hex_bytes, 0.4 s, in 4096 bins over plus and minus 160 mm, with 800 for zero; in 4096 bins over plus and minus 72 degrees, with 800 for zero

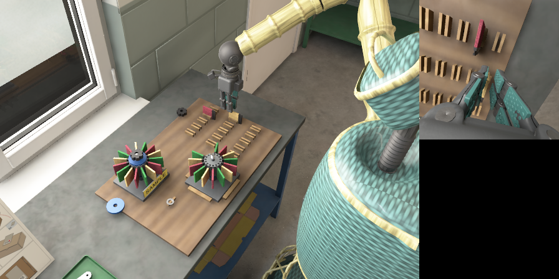R 75 963 1095, 0 100 -2, 57 1 82, 15. Camera 1046, 0 73 69, 100 0 0

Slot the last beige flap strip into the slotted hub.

801808835800800800DDA
